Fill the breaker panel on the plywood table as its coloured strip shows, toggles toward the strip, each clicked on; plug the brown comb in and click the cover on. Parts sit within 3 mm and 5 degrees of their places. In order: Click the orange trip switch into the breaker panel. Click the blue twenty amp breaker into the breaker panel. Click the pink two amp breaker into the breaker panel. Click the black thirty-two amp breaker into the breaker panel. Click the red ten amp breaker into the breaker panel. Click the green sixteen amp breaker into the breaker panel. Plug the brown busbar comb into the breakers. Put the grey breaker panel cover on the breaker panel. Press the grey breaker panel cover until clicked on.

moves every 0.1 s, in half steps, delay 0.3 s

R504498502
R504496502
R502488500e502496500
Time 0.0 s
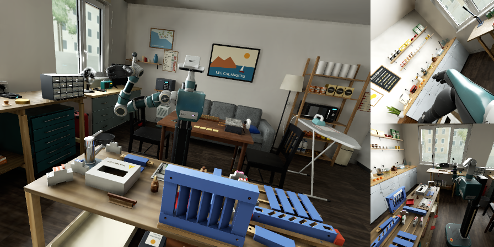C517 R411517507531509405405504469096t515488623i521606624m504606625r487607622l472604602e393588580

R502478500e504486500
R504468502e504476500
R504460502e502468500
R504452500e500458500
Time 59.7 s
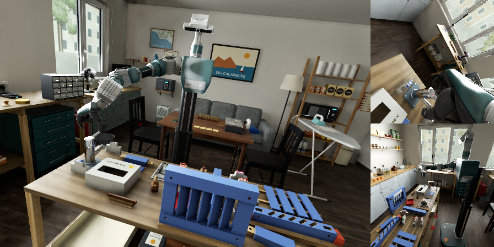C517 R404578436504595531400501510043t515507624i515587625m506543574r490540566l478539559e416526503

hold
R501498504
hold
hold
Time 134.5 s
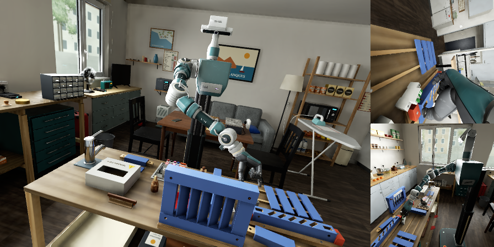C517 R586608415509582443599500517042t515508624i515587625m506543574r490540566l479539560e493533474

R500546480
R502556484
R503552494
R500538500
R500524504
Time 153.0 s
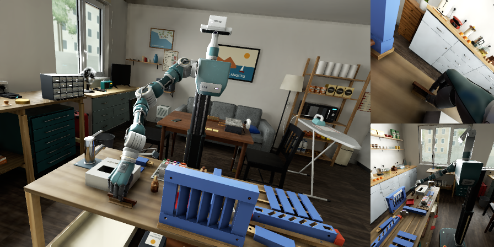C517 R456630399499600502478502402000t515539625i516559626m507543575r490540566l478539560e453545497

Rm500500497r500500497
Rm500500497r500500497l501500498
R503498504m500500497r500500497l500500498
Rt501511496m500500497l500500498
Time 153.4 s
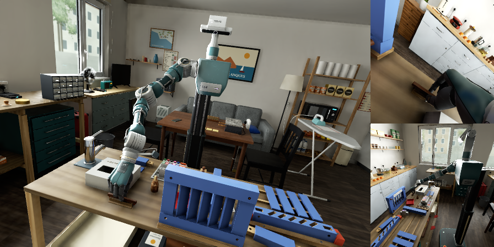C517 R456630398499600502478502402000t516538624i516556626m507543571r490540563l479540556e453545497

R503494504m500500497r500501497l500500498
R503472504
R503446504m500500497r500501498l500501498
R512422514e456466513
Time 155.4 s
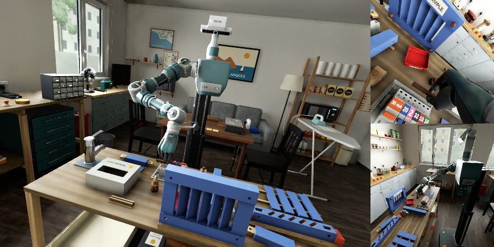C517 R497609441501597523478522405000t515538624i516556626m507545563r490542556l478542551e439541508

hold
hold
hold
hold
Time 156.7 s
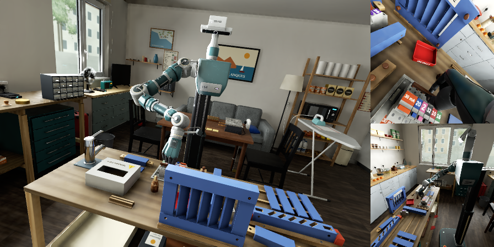C517 R501615444501597525478525406000t515538624i516556626m507545563r490542556l478542551e442545508

R502512500494502501500
R502512500496502501500
R502508500
R502504502
R502504502
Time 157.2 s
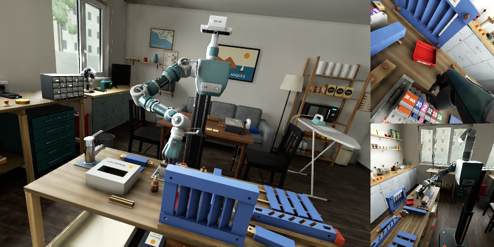C517 R501616444500597523478523405000t515538624i516556626m507545563r490542556l478542551e442546508

R502504502
R502506502
R502506502498500500500
R502504502498500498500
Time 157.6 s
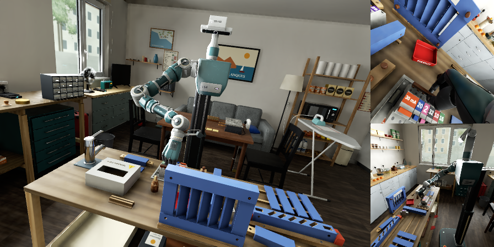C517 R501618444500597523477522405000t515538624i516556626m507545563r490542556l478542551e443547508

R501504504499500496500
R500504502499500496500
hold
hold
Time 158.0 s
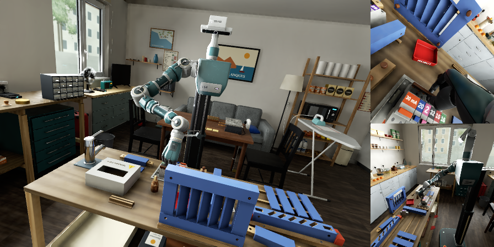C517 R501619444501598522477522405000t515538624i516556626m507545563r490542556l478542551e443547509

R502498502
hold
hold
R502498500t501508498i501491497r500501499
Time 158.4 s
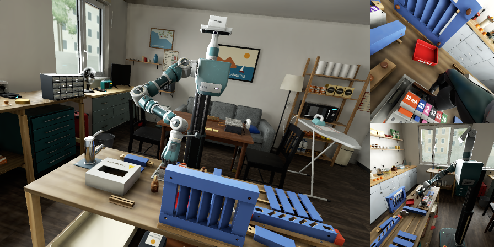C517 R501620444503598522478522405000t515538624i516556626m507545563r490542556l478542551e442547510

Rt500503499i500497499r500501500
R502498498t500499500i500501500r500499500
R500498498t500499500i500502500r500499500
R500500498t500499500i500502500
R500498498t500499500i499503500
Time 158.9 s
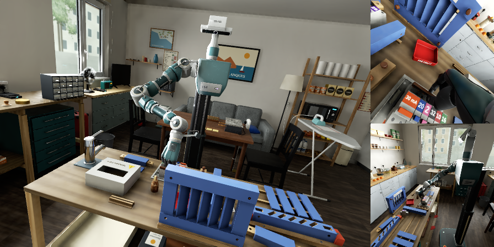C517 R501620444503598522478522405000t515537625i516556626m507545563r490543556l478542551e442547510

R502490498t500496499i499505500m500500502r500500502l500499501e497490496
R500482498r500499504
R498480498t500497499m500499507r500501505l501498505
R496486500t500499500m500499504r500499506l501499504
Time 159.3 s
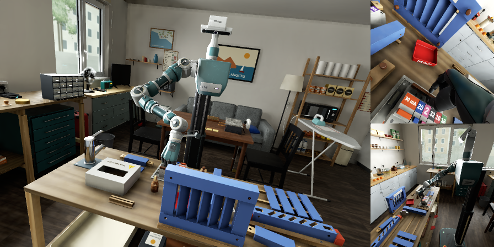C517 R501620443503598522478522405003t515533625i516559626m507545563r490542556l478542551e442547510

R496494498m500498505
R500504496m499499504r500498503l500500502
R502512496r500500502
R502516500m500500502r500500502l500500502
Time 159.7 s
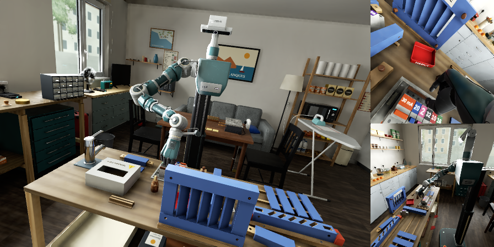C517 R500617443503598521478521405008t515530624i515563626m507543568r490541563l479540556e441545509

R502510502m500501502
R502500502l500500502
R502484502
R502462502m500501501l501500501
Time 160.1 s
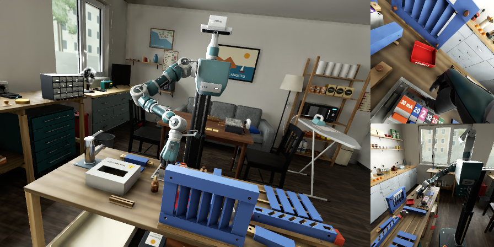C517 R499619442503598522478522405007t515530624i515563626m506542572r490540566l478540558e442546509

R503438506
R504430513
R503452510
hold
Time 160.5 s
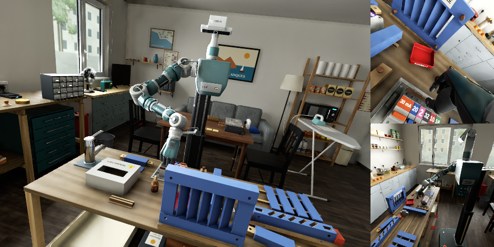C517 R499614442503598521478522405007t515531624i515563626m506543574r490540566l479539559e441545509

hold
hold
hold
hold
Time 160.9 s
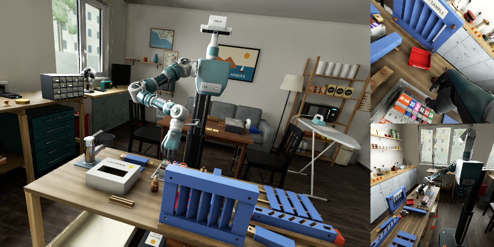C517 R500606443503598521478521405008t515531624i515563626m506544574r490540566l479540559e439542509

Rt500499501i500502501m500500501
Rt500490502i500513502m499501512
Rt500475502i503527502m498511532
Rt500465499i507532499m498539546
Rt500468497i506528497m501560536
Ri506517496m502548516
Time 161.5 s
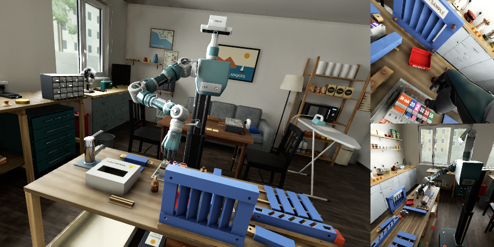C517 R500606443503598522478522405018t515525626i515571627m506544582r490540566l479540559e439542509

Ri503508498m502526502
hold
hold
hold
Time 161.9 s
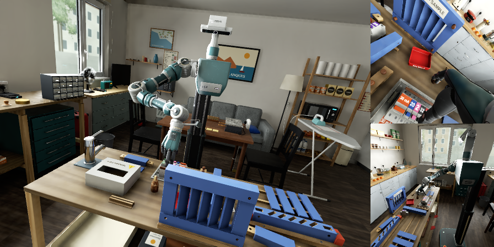C517 R500606443503598522478522405096t515489623i523604624m506601626r490540566l479540559e439542509

R502472502e491484495
R498450500
R469448488
R438462478498500498500
R415478469
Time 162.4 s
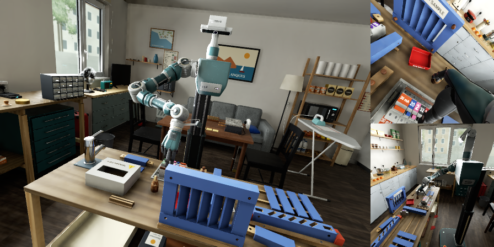C517 R500604443503598522478522405096t515488623i524606624m506606626r490540566l479540559e438541508

R407488466498500500500t500507501i500495501m500498499
R408494464t500513501i500489501m500492500
R410496465496500500500t500515501i500486501m500488500
R409498467496498500500t500513500i500488500m500488500e480474518
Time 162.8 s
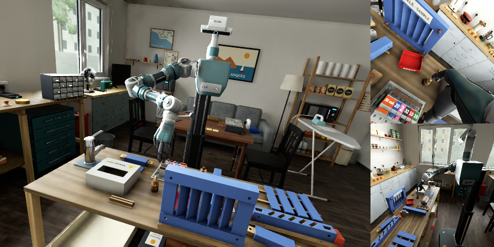C517 R488596438504598521478521405096t515488623i524606624m506606626r490540566l479540559e433534511

R407498466t500512500i500489500m500488500
R408500464496500501500t500507500i500491500m500488500
R410506465t500505500i500496500m500495500
R409512467496500500500t500502500i500497500m500495500
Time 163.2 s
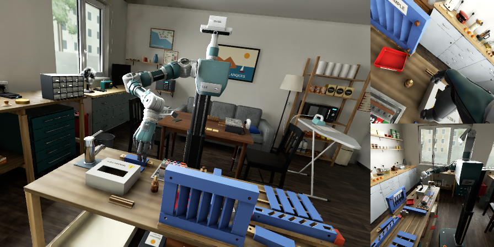C517 R468596430504598519479520404073t515504624i524590626m506594625r490540566l479540559e428529515

R411518467t500509500i500497500r500500499
R417534470t500501500i500499500m500498500r500501500
R429544473496500501500t500498500m500499500
R456544484t500496500
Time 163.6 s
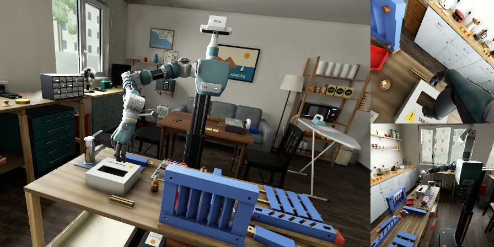C517 R448597422504598518479518404056t515512624i524583626m506584625r490540566l479540559e427528516

R482534496
R500518502
Rr500499500
hold
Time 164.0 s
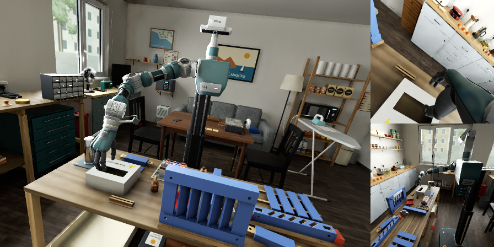C517 R433606416504599516479517404054t515513624i524581626m506582625r490541566l479540559e430531512

R502498502
hold
hold
hold
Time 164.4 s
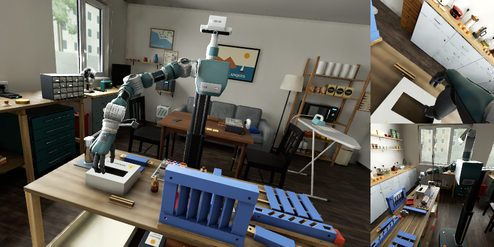C517 R432608416504599516479516404054t515512624i524581626m506582625r490540566l479540559e431532512

hold
hold
R503496504
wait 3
R503522504
R505546509
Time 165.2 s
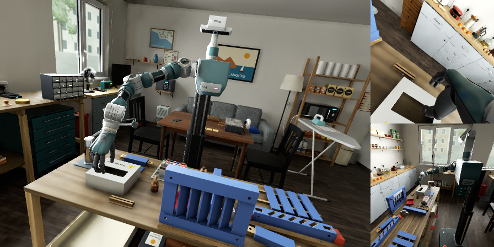C517 R432608416504599516479516404054t515512624i524581626m506582625r490540566l479540559e431532512

R503556508e518520488
R503548506
R503534504500502500500
R503522504
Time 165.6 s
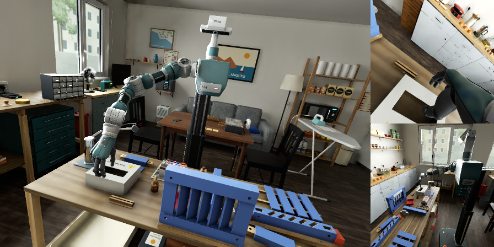C517 R433614417504599516479516404054t515512624i524581626m506582625r490540566l479540559e432534512

R502510502
hold
hold
Rt500503500i500497500m500497500
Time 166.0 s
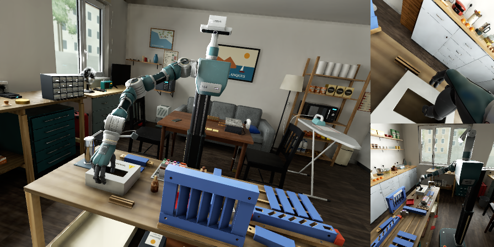C517 R433621417504599516478517404054t515512624i524581626m506582625r490540566l479540559e435537510

Rt500508500i500492500m500492500
Rt500512500i500488500m500488500
Rt500511500i500489500m500489500
Rt500503499i500498499m500499499
Rt501506498i499499499m500499498r500501498l500500498
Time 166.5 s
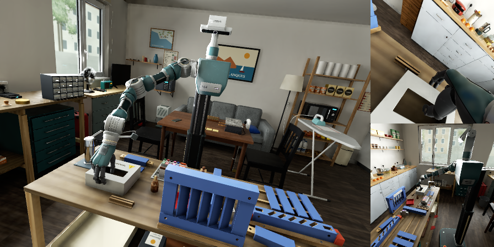C517 R433622417504599516478517404048t515515624i524578626m506578625r490540566l479540559e435537510

Rt501513497i499496499m500497498r500500497
Ri499495499m500495499r500500497l500500497
Rt501513497i499491498m500492498r500500497
Rr500500497l501501498
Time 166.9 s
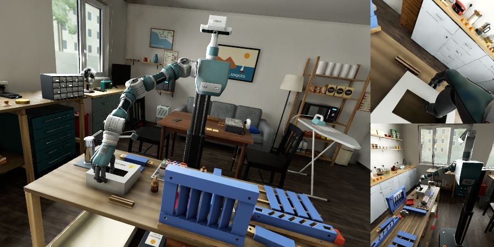C517 R433622417504599516478517404036t515522624i524572625m506572625r490540566l479540559e435537510

Rr500500497l501501498
Rr500500497l500501498
hold
R504492502i500492499r500501497l500500498
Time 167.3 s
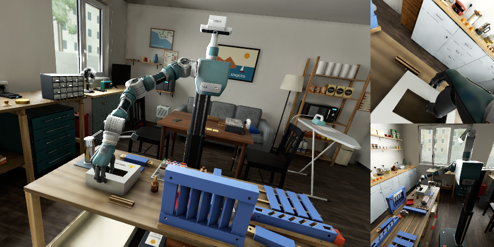C517 R433622417504599516478516404033t515523624i523571625m506571625r490540562l479540556e435537510

R504470502
R504442502l500501498
R513418508
R531406514t500514497r499501499l500501499
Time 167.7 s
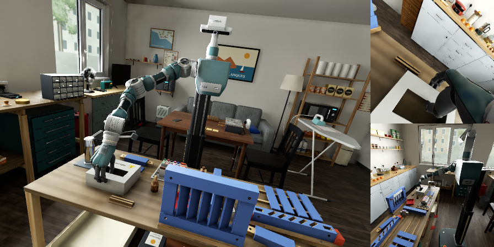C517 R433622417504599516478517404033t515523624i523571625m506571625r490540559l479541553e435537510

R556412523
R577430532
R590454537t502514497r500502499
R596470540e493490507
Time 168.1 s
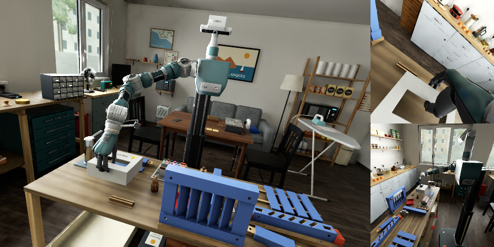C517 R435607418504599515478516404033t515522624i524571625m506571625r490541557l478542551e429531514

R600484541e498496500
R602490541
R604496541
R601498543
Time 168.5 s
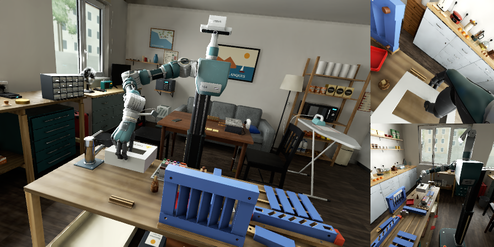C517 R453596426504599515478516404033t515522624i524571625m506571625r490543556l478542551e426527518

R601500543
R601502543
R602504541
R596508540
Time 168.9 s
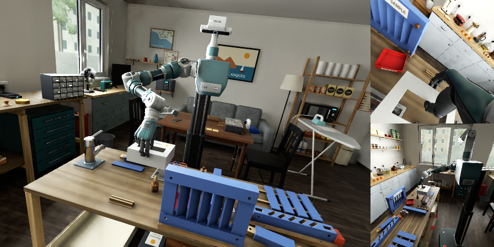C517 R474595434504599515478516404033t515522624i524571625m506571625r490543556l478542551e427530517

R573510529e525520479
R544510518
R519506508
hold
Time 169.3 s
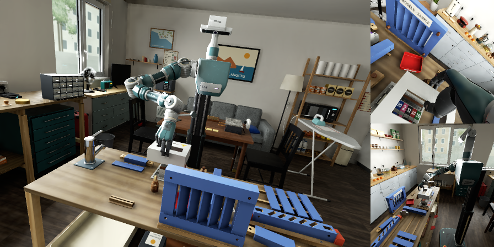C517 R495596442504599515478516404033t515522624i524571625m506571625r490543556l478542551e433537512

R502498502502498498500
R502498502
hold
hold
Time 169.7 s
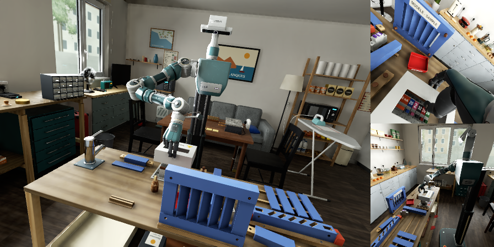C517 R500597445504599515478516404033t515522624i524571625m506571625r490543556l478542551e436538510

hold
hold
R502500502
Rm499494499
hold
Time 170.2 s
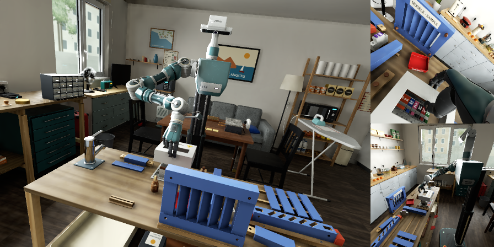C517 R500597445505599516479517404033t515522624i524571625m506571625r490543556l478542551e436538510

R502498500
hold
R502500502
R502514500502502500500
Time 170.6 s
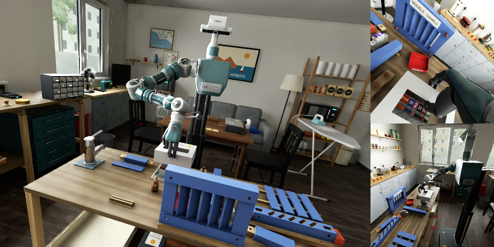C517 R500598445505599516479517404034t515522624i524571625m506571625r490543556l478542551e436538510

R502532500504504499500
R502548500504502499500
R500552502
R502540502
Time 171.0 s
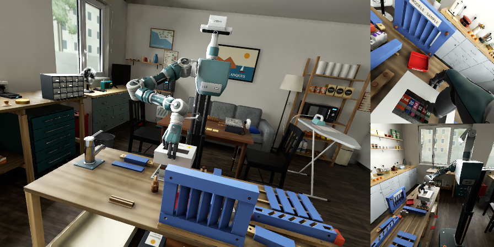C517 R500600444505598517478518404034t515522624i524571625m506571625r490543556l478542551e436539510

R502522502
R502508502
hold
hold
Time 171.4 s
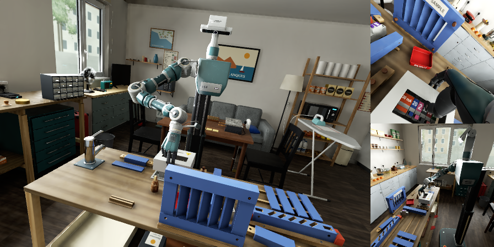C517 R500610444505598518478519404034t515522624i524571625m506571625r490543556l478542551e438543511

hold
hold
R504510502502500502500
R506520503
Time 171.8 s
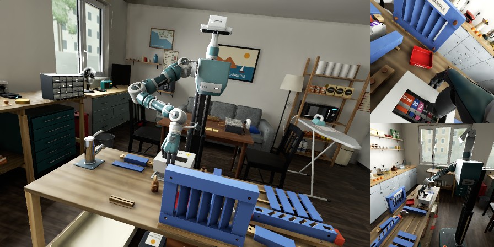C517 R500610444505598518478519404034t515522624i524571625m506571625r490543556l478542551e438543511

R503524504502498502500
R502520502
R502514502502500500500
R504508502t500511498i499494499m500496499
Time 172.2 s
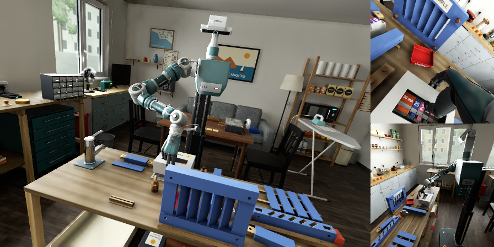C517 R500613444504598519478519404034t515522624i524571625m506571625r490543556l478542551e439544511

Rt500504500i500498500m500499500
Rt500499500i500501500m500501500
Rt500499500i500501500m500501500
R500498502t500499500i500502500m500502500
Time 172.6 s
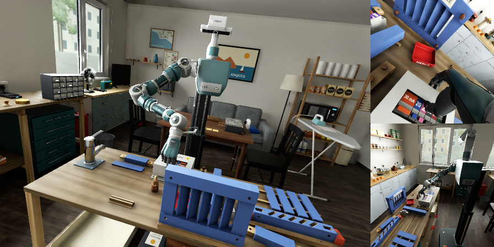C517 R500616445504598520478520405034t515522624i524571626m506571625r490543556l478542551e440546511

Rt500497500i500504500m500503500
Rt500495500i500506500m500505500r500499502l500499501
Rt500496500r500496503l501498505
Ri500502500r500499505l500499503
